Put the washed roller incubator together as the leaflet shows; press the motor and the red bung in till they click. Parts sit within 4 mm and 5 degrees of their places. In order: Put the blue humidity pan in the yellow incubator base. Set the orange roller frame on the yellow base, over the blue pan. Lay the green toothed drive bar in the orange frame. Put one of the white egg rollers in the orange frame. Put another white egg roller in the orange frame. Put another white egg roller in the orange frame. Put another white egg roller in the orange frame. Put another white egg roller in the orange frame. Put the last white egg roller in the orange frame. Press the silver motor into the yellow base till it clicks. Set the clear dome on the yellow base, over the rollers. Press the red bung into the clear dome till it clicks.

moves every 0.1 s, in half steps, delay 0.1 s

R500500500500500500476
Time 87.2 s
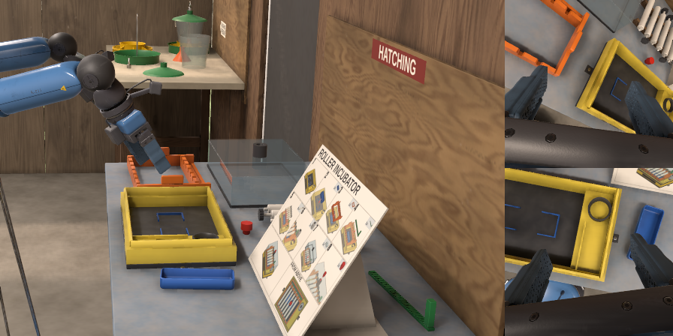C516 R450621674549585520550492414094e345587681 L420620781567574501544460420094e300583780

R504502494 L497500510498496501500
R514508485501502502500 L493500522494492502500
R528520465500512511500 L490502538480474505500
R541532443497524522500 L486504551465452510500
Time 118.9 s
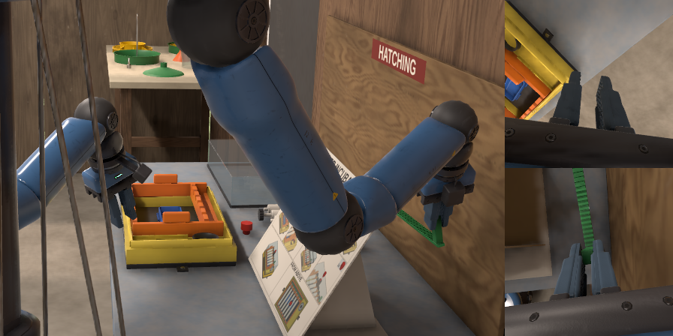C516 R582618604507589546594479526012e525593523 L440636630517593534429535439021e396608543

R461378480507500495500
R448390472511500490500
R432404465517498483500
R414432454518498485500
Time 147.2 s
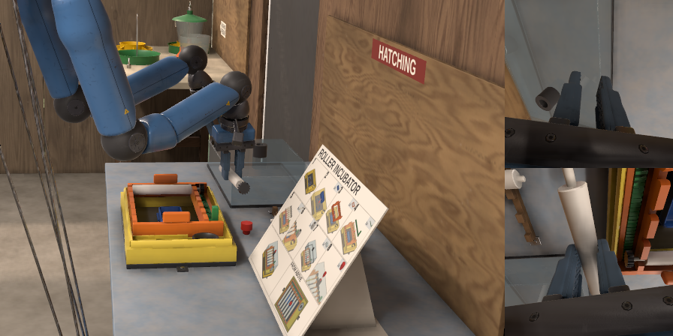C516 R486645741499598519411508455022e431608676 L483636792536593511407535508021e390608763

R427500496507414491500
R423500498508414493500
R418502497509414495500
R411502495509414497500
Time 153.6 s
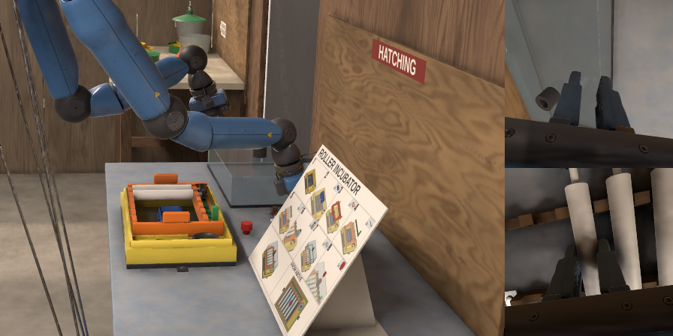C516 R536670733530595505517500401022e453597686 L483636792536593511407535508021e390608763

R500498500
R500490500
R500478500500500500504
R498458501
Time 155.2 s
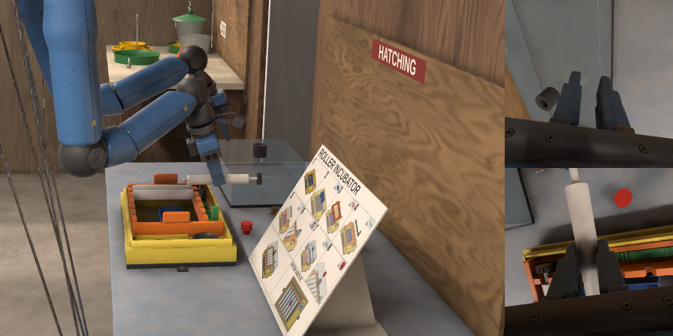C516 R476645730528593522517518403022e411612657 L483636792536593511407535508021e390608763

R377508493510500503500
R394514493
R418520495505498502500
R453528498
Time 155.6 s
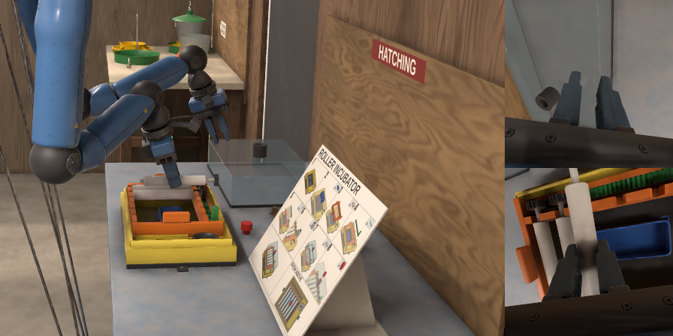C516 R455647728527593527517523404022e404611645 L483636792536593511407535508021e390608763

R484530502503500501500
R499518503
R500506500
hold
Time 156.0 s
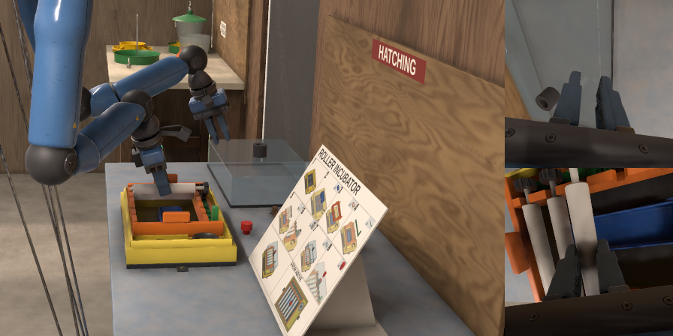C516 R451652729526592528517524404022e403610640 L483636792536593511407535508021e390608763

hold
R500504500
R500510500
R500516500500502500500
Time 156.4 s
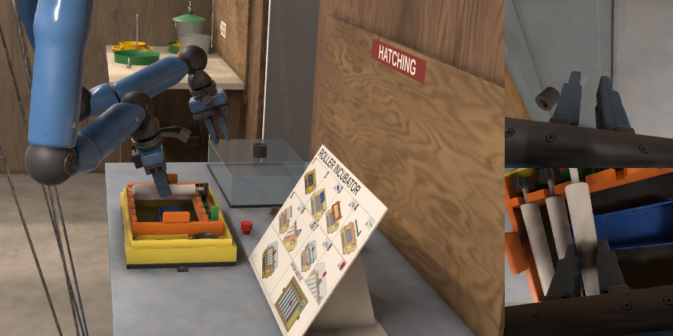C516 R451653728526592528517524404022e403610640 L483636792536593511407535508021e390608763

R500520500
R500522500
R499522498
R500514500
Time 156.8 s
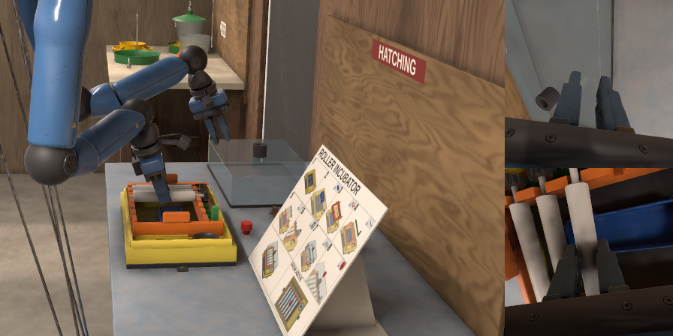C516 R451658728527592528516524404022e403610639 L483636792536593511407535508021e390608763

R500508500
hold
R500500500
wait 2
R500500500500500500510
R500500500500500500506
hold
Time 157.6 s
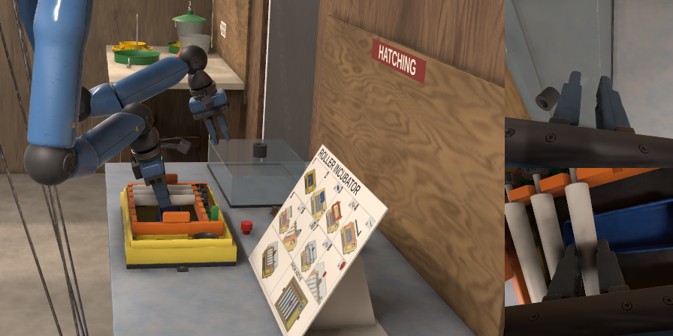C516 R451659728527592528516524404022e403610639 L483636792536593511407535508021e390608763

hold
hold
hold
R499494498
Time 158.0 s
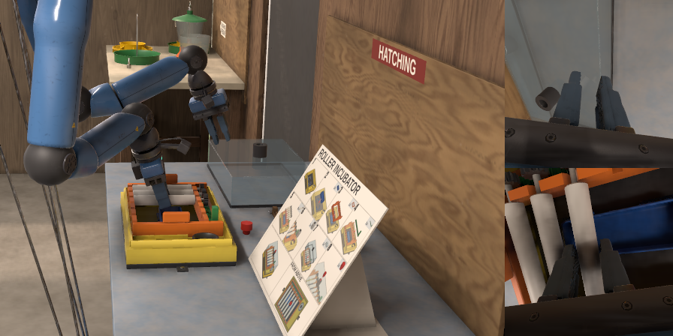C516 R451659728527592528516524404028e403610639 L483636792536593511407535508021e390608763

R496484495
R495468493
R500450489
R530444489497500499503
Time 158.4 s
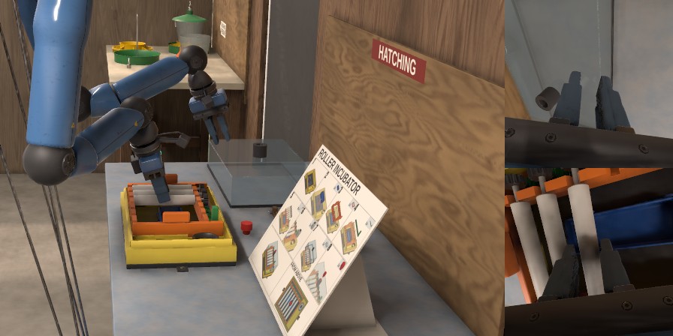C516 R451654727527592528516524404028e403610638 L483636792536593511407535508021e390608763

R573454491496500499500
R604470493493500498500
R617482495491500499500
R619490494489500498500
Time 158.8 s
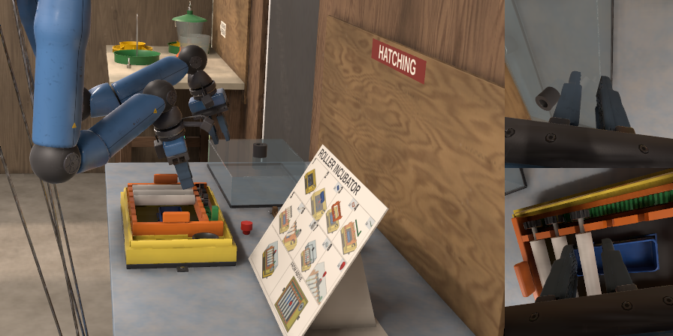C516 R468645725527593525516521404031e404611647 L483636792536593511407535508021e390608763

R621494493489500498500
R620498491489500498500
R618500492489500498500
R619502494488500496500
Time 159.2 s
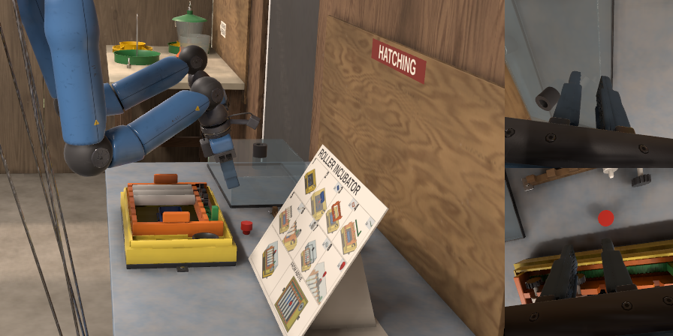C516 R494644724528594517517513402031e417612663 L483636792536593511407535508021e390608763

R619504494488500496500
R619510494490500497500
R619516496490500497500
R601534496490500497500
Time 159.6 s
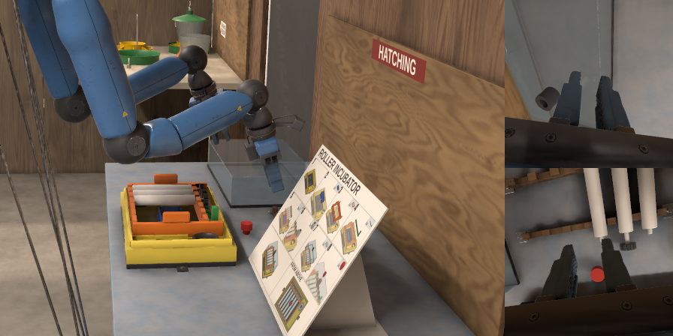C516 R520646722529595510517505402031e435608673 L483636792536593511407535508021e390608763

R569562497493500498500
R538570499
R518554502
R505532502499500498500
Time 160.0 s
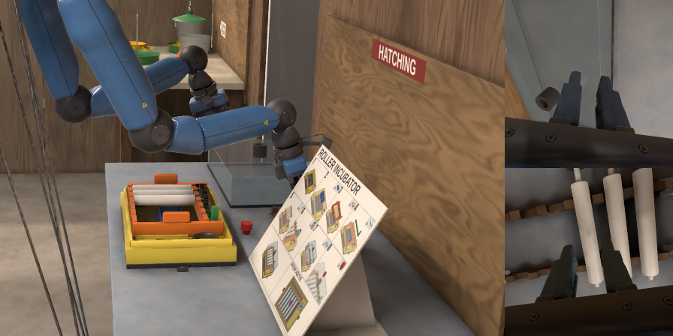C516 R535659722530595506517501401031e448602679 L483636792536593511407535508021e390608763

R501514502
hold
hold
hold
R502508499
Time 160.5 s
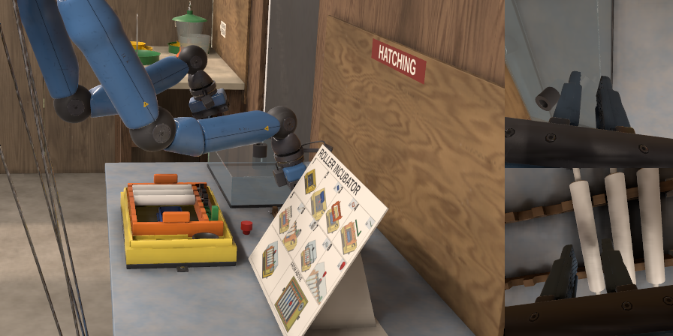C516 R535661722530595505517500401031e448602679 L483636792536593511407535508021e390608763

R504516501
R510528503
R511538502
R509532501
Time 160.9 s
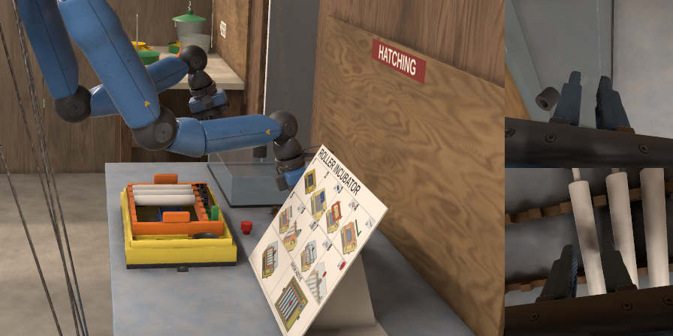C516 R536664722530595505517500401031e449601679 L483636792536593511407535508021e390608763

R506520500499500498484
R504508501
hold
hold
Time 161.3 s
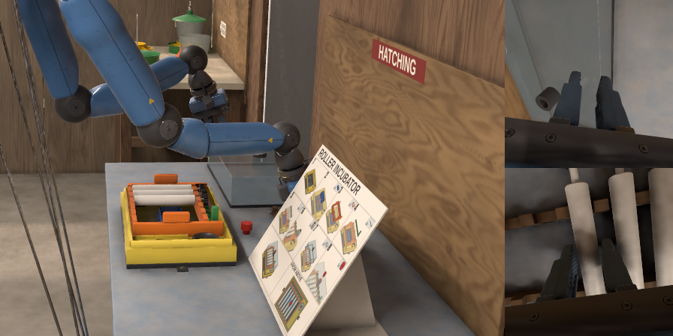C516 R538670723531595505517500401023e451600680 L483636792536593511407535508021e390608763

hold
hold
R498498501
R498490501500500500504
R500480500
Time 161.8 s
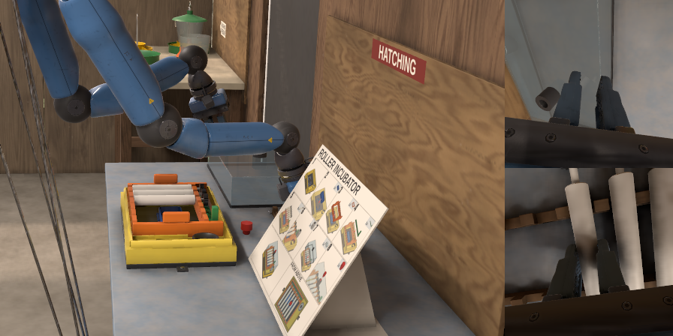C516 R538669723531595505517500401022e451600680 L483636792536593511407535508021e390608763

R500460500
R494440500501500502500
R468426499503500501500
R437422497504500501500
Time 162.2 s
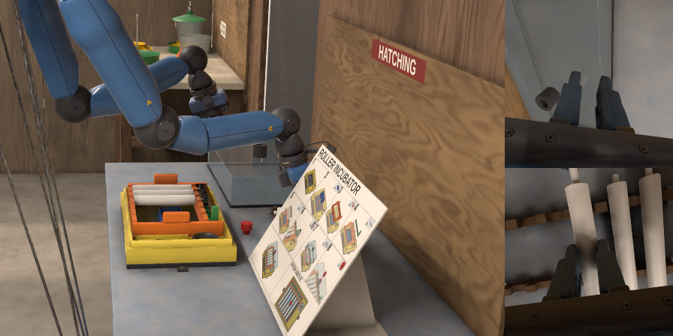C516 R536659723531595506517500401022e450600680 L483636792536593511407535508021e390608763

R407438495507500502500
R387458493510500503500
R378476492510500503500
R377486493510500503500
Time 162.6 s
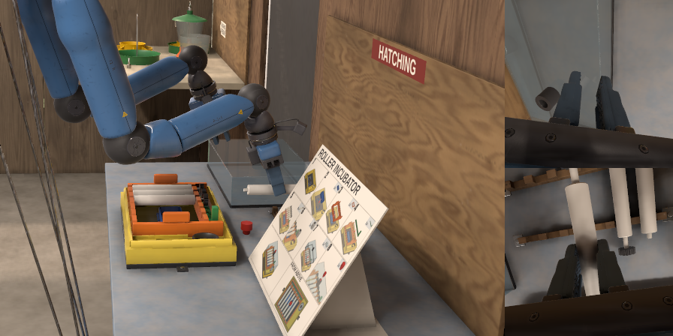C516 R512646721530595512517507402022e430609670 L483636792536593511407535508021e390608763

R375494493511500502500
R375500493512500504500
R375502493512500504500
R375502493511500502500
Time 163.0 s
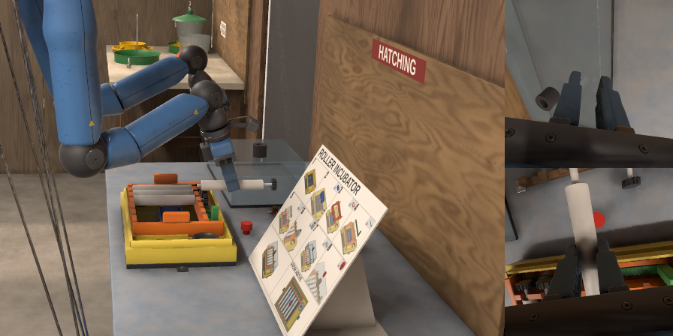C516 R488645720528594519517515403022e415612661 L483636792536593511407535508021e390608763

R373504494510500503500
R377508493510500503500
R394514493507500502500
R418520495505498502500
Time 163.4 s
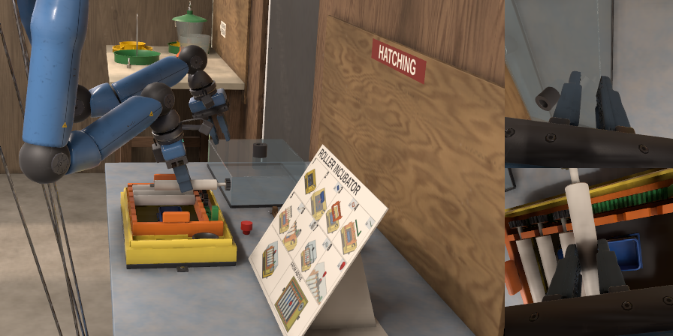C516 R461646718528593526516522404022e400610643 L483636792536593511407535508021e390608763

R453526498
R483528500503500501500
R498520501
hold
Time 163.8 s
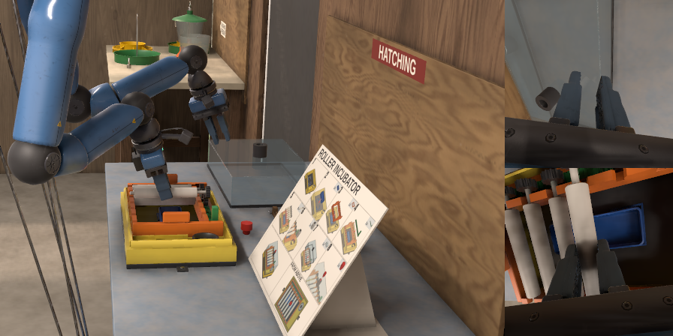C516 R453651718527592528517524404022e397608633 L483636792536593511407535508021e390608763

hold
hold
R500504500
R503510501
R503516501
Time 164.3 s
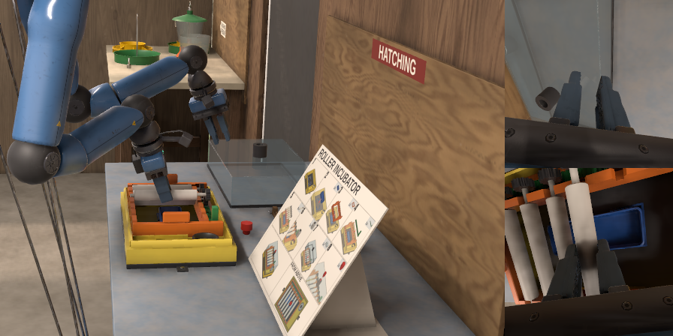C516 R453652718527592528517524404022e397608633 L483636792536593511407535508021e390608763

R500520500
R497522499
R497520499
R500514500
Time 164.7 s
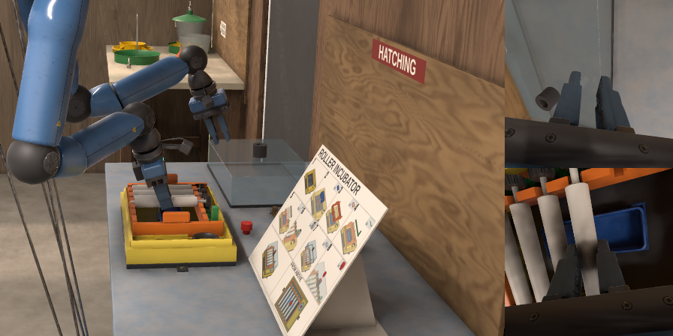C516 R453657718527592528517524404022e397608633 L483636792536593511407535508021e390608763

R500508500
R500504500
hold
hold
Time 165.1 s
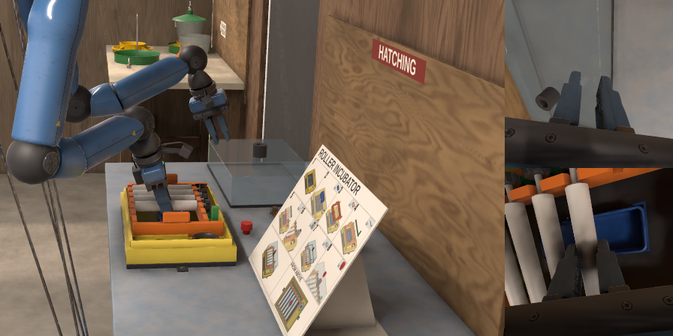C516 R453659718527592528517524404022e396608633 L483636792536593511407535508021e390608763

R500500500500500500510
R500500500500500500506
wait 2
R500498500
R497488497
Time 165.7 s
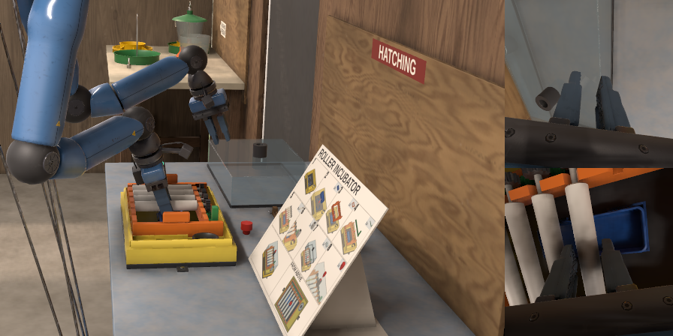C516 R453659718527592528517524404028e396608633 L483636792536593511407535508021e390608763

R495474493
R501456491
R516444490498500501500
R556450491495500504500
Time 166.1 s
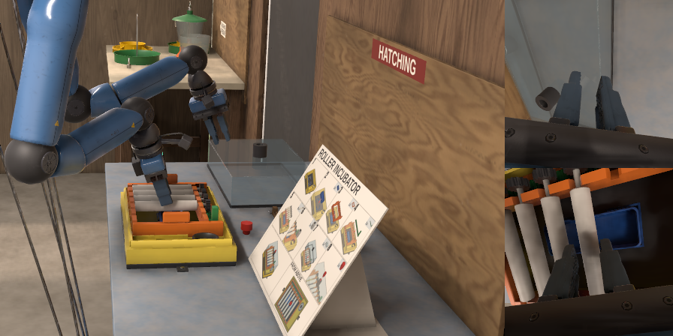C516 R454650716527592528517524404028e396608633 L483636792536593511407535508021e390608763

R597464493492498507503
R617478495490498508500
R623488495488498508500
R623494493487498511500
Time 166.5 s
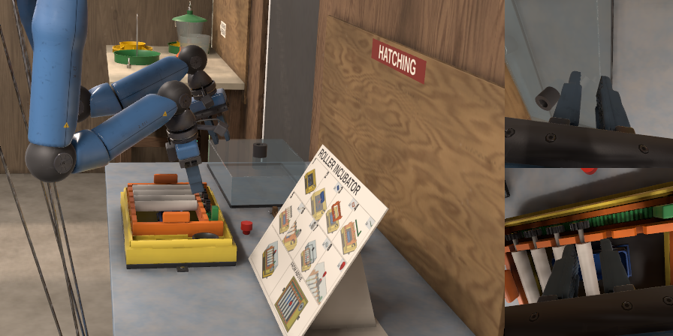C516 R478644715521595522517518403031e406612654 L483636792536593511407535508021e390608763

R621496493487498511500
R620498491487498511500
R621500493485498512500
R619502494485500512500
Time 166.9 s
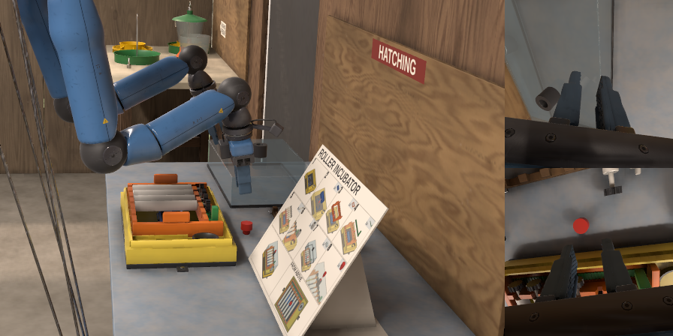C516 R505644713511599512518510402031e431609669 L483636792536593511407535508021e390608763

R619506494487500511500
R619510496488500508500
R615518495490500508500
R590542496492500507500
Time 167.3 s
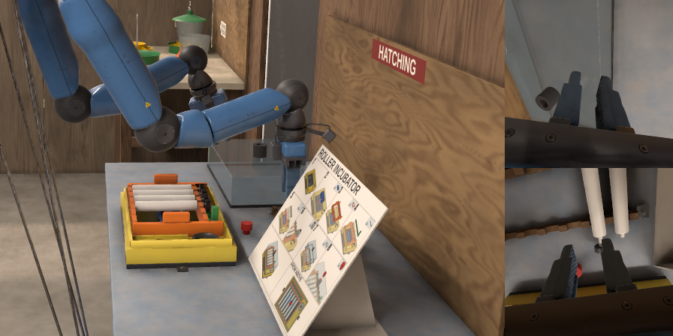C516 R528646712503600504517503402031e451601676 L483636792536593511407535508021e390608763

R561564498493500505500
R527564499
R507546502
R499526503
